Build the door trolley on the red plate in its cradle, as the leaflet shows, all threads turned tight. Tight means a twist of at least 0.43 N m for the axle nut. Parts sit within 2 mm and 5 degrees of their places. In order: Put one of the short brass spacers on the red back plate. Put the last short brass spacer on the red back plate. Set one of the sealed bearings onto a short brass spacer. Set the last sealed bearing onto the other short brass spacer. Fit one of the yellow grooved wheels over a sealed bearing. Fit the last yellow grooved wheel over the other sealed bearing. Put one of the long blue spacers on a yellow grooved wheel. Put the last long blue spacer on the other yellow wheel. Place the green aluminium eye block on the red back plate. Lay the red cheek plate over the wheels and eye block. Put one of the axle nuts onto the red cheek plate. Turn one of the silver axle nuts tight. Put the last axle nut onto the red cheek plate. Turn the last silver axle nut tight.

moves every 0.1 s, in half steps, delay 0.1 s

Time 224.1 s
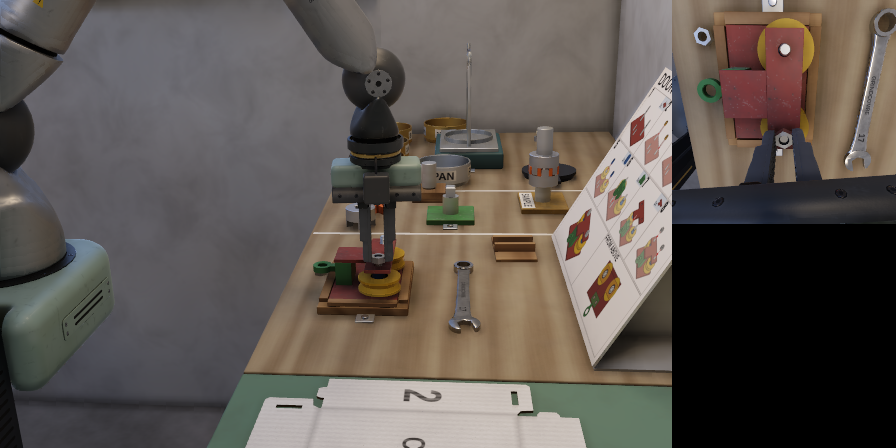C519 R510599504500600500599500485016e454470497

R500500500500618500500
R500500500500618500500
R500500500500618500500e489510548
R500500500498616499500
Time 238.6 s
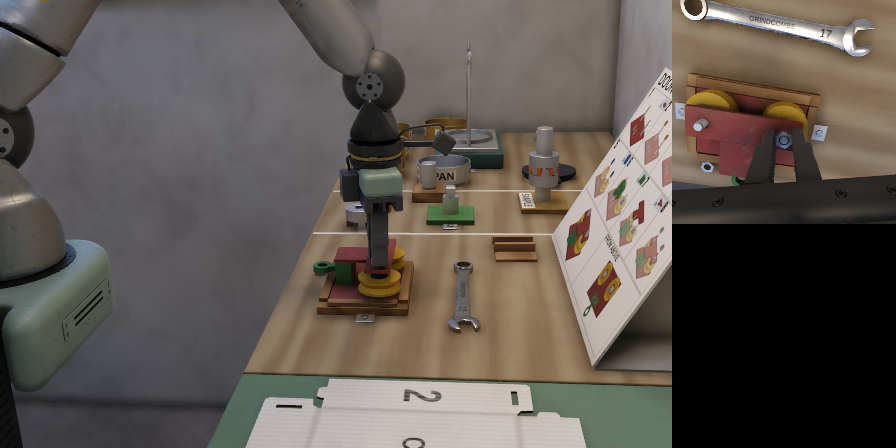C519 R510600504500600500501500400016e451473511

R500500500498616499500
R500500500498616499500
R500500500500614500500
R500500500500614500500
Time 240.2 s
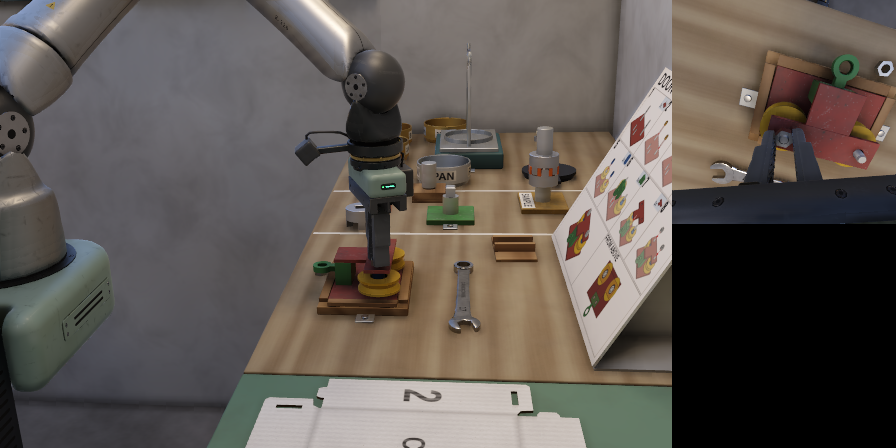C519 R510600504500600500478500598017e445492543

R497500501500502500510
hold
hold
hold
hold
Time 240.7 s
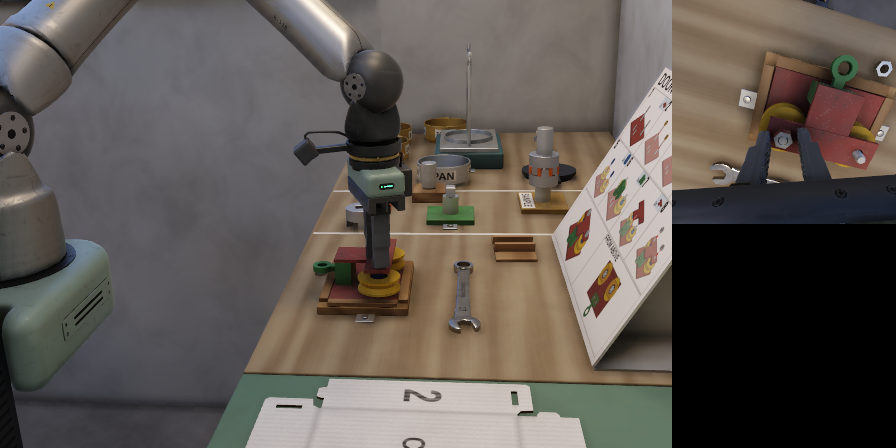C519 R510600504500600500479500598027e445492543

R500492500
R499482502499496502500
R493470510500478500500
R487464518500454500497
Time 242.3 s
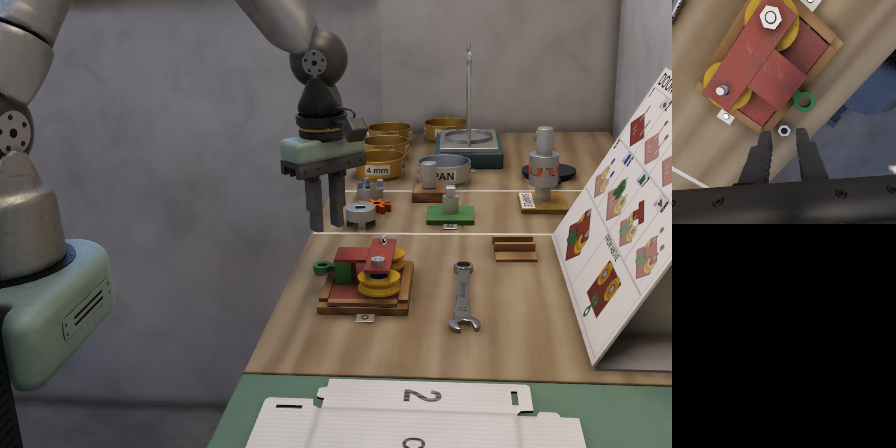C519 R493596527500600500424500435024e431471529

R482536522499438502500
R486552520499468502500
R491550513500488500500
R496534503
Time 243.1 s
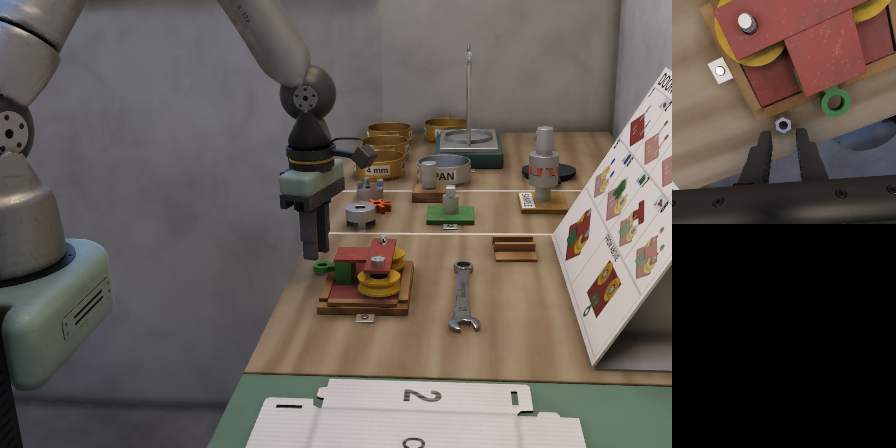C519 R489608532500600500456500410024e438475530

R500516500
R500530500
R502530501
R500522500
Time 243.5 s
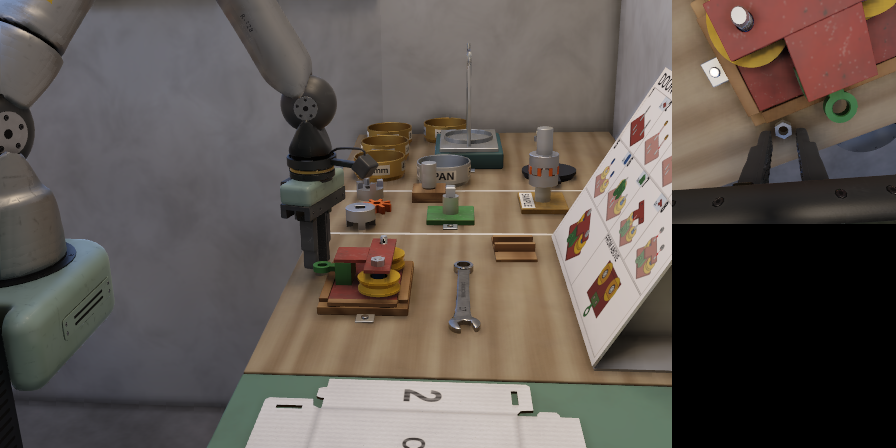C519 R489612533500600500456500410024e440477531

R500514500
R500504500500500500476
hold
hold
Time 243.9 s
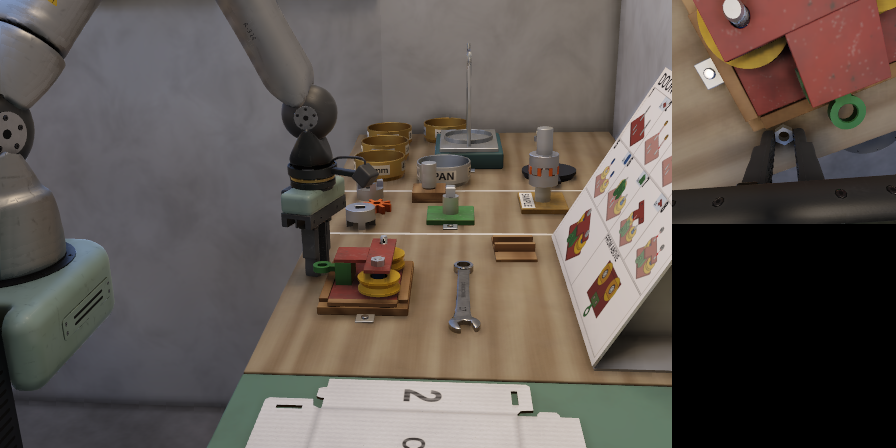C519 R489614532500600500456500410016e442478532

hold
R500496500
R500474500
R500446500
R507420499
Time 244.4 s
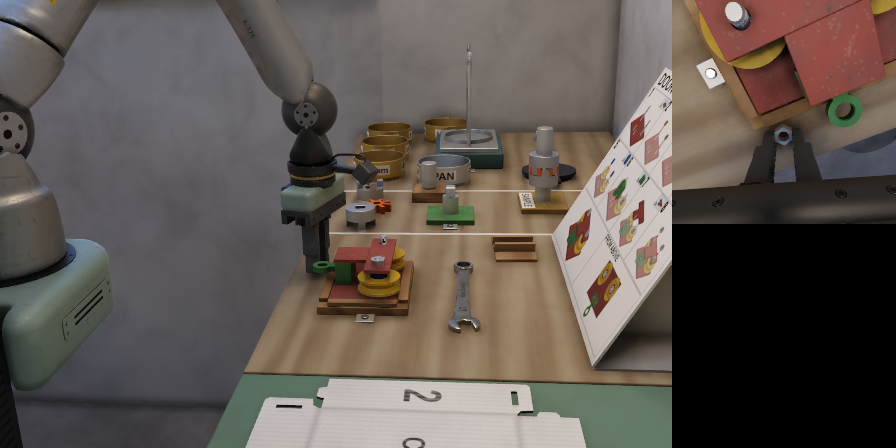C519 R489612532500600500456500410016e440477531

R515412496500494500500
R519436494500462500500
R519468494500430500500
R521486495500412500500
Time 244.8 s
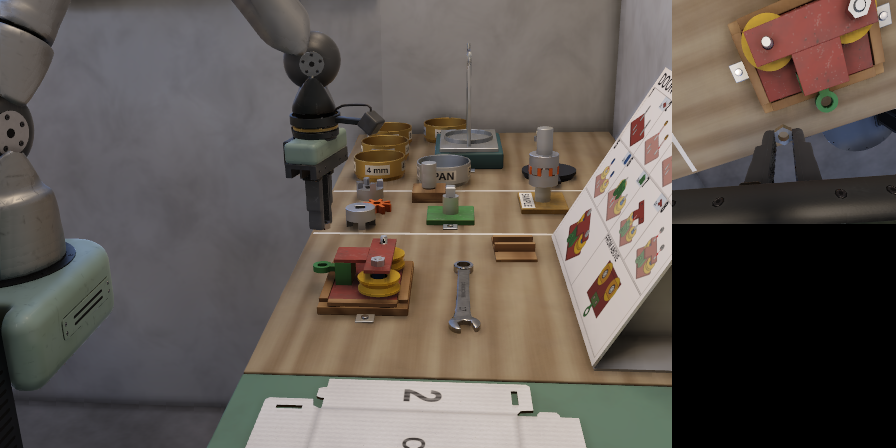C519 R492596532500600500467500406016e432469525

R519490494500404500500
R519492494500402500500
R521496495500402500500
R521498493500402500500
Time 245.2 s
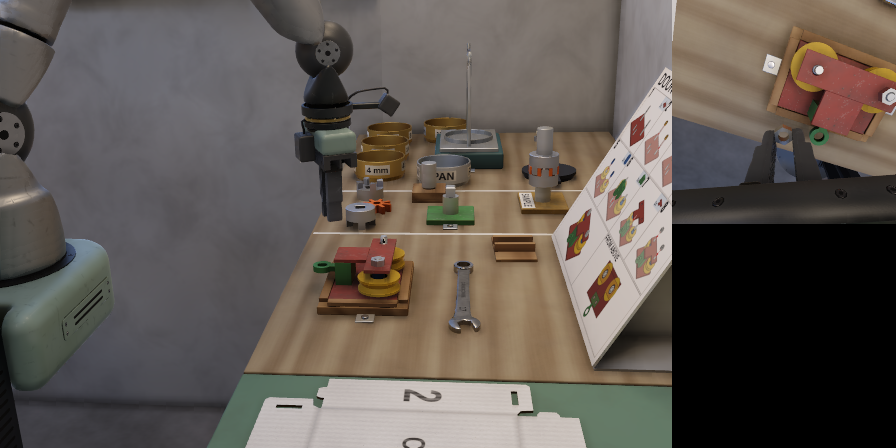C519 R496593530500600500536500407016e437467517

R523498494500402500500
R524500492500402500500
R524502492500402500500
R526500493500402500500
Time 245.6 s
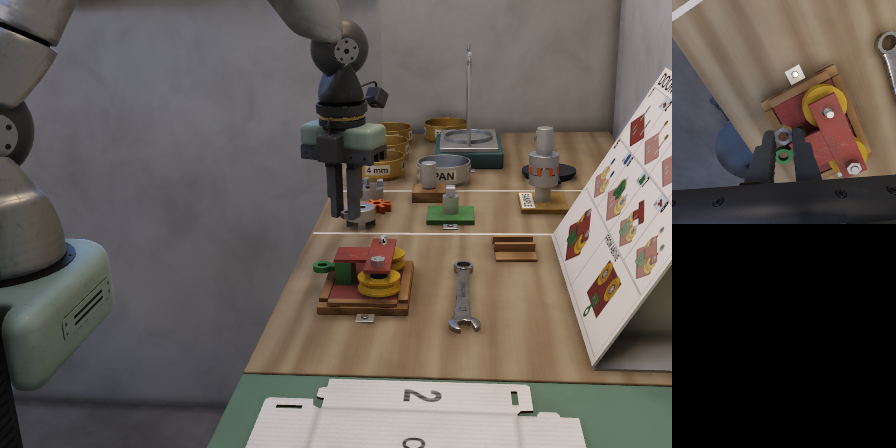C519 R501593529500600500590500457016e443467511

R526500493500402500500
R526500493501402498500
R524502492501402498500
R524502492500402500500
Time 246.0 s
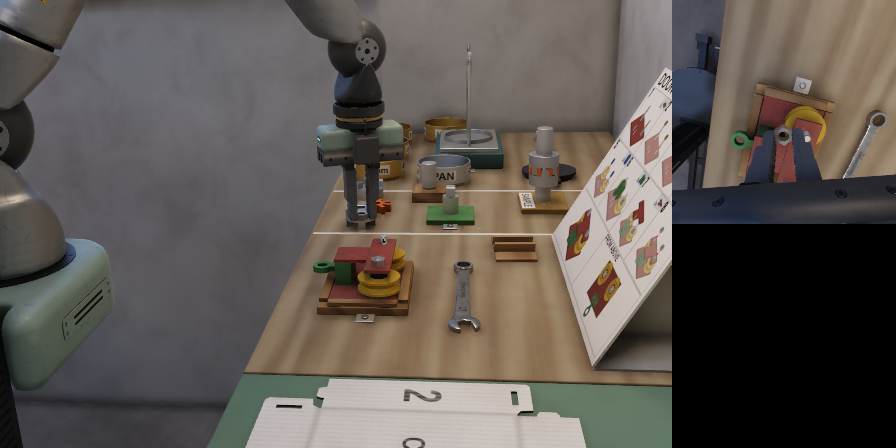C519 R507593527500600500595500530016e449468505

R524502492500404500500
R524500492500410500500e521510477
R521500493500420500500
R515500496500440500500
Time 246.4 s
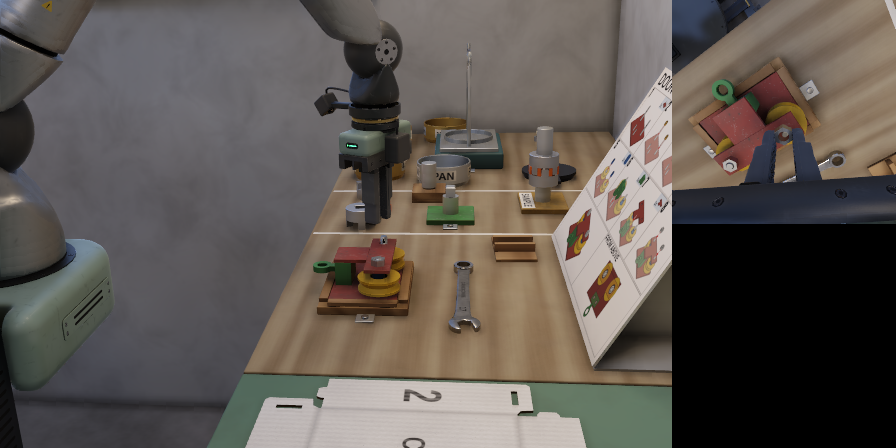C519 R512593525500600500552500586016e454470498

R508500497500462500500
R504500500500480500500
R503500499
hold
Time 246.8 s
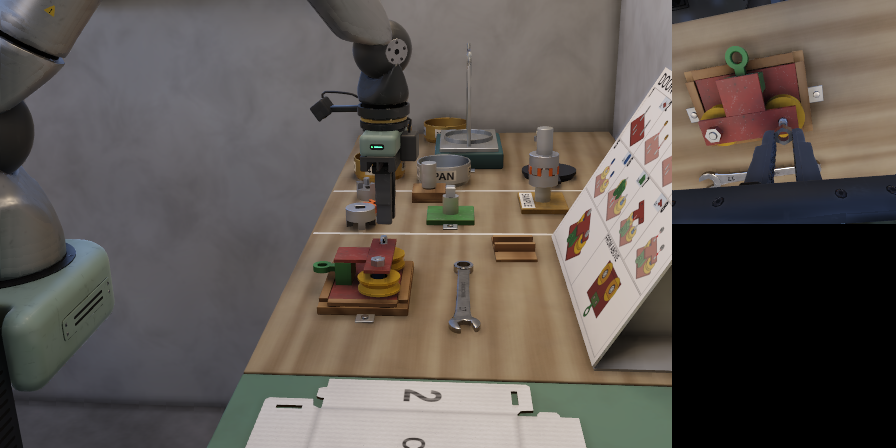C519 R514593525500600500521500598016e456472495

hold
R500504500500488500500
R499510502500474500500
R499514502500466500500
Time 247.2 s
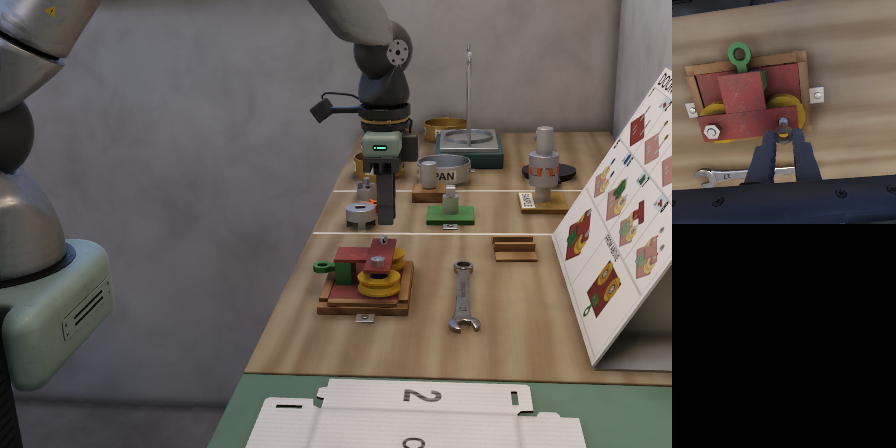C519 R514594525500600500514500599016e457472495

R500514500500464500500
R500512500500466500500
R500512500500470500500
R500514500500480500500
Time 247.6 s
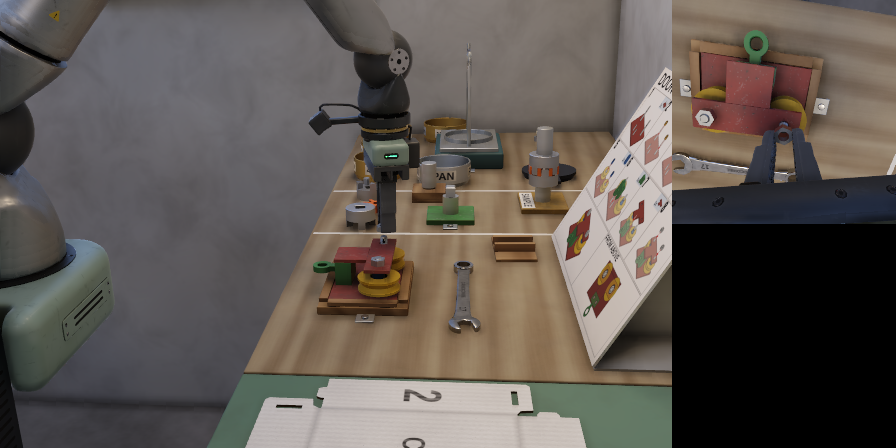C519 R514597525500600500488500599016e459473493

R500516500
hold
hold
R499504497500550500500
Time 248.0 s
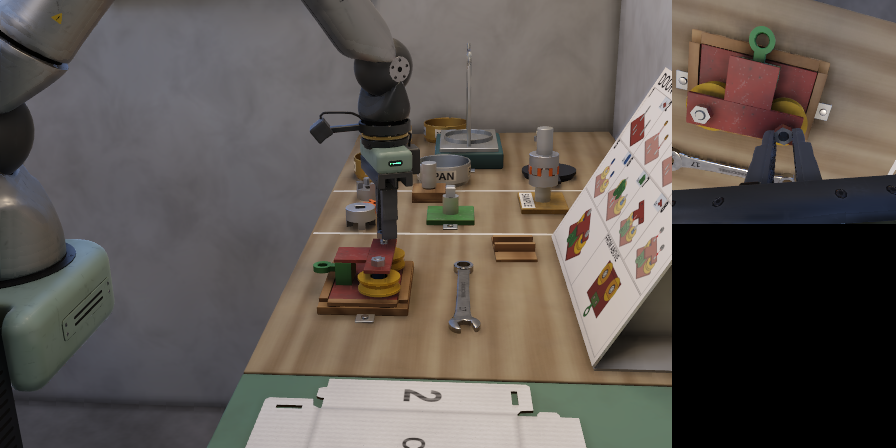C519 R514599525500600500482500598016e461475493

R499504497500600500500
R497504496500618500500
R497504496500620500500
R496504498500620500500
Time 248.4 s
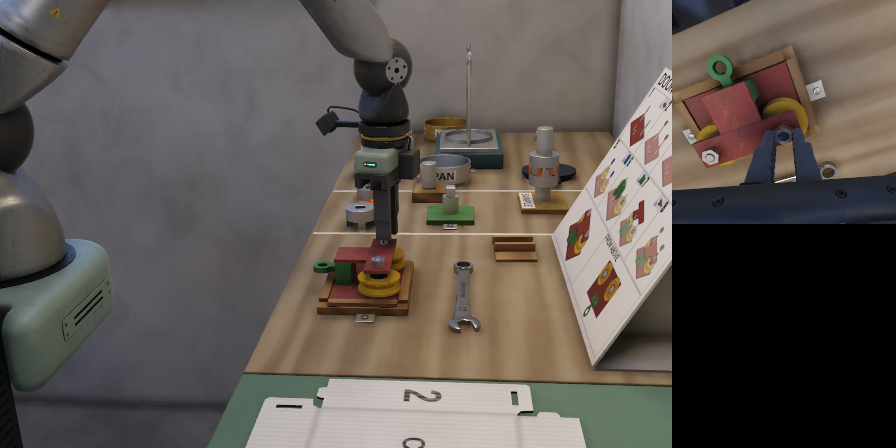C519 R514599524500600500550500587016e459474498

R496502498500620500500
R496502500500620500500
R496502500500620500500
R495502502500620500500e483504547
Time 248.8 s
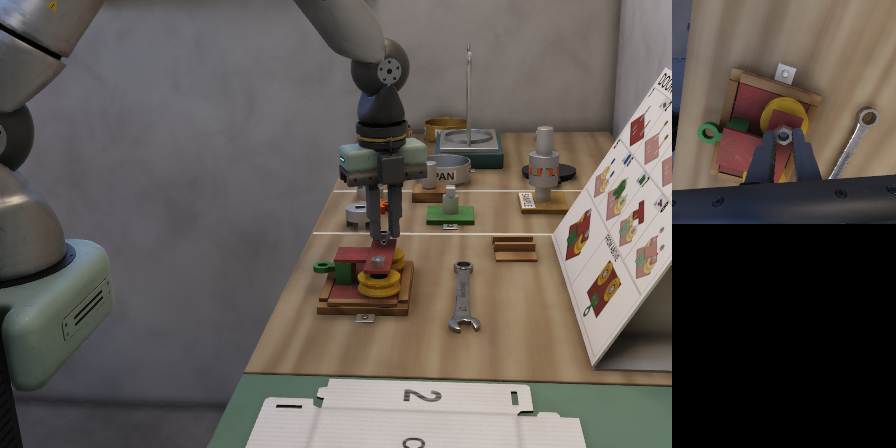C519 R513599524500600500599500515016e455473506

R495502502500620500500
R496502504500620500500
R496502504500618500500
R497502505500618500500
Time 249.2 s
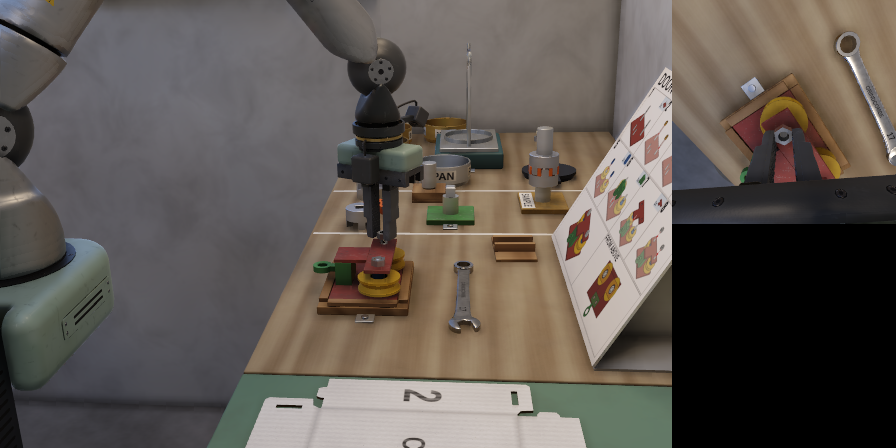C519 R512599524500600500573500432016e451474515

R499502506500620500500
R499502506500620500500
R502502505500618500500
R502502505500618500500
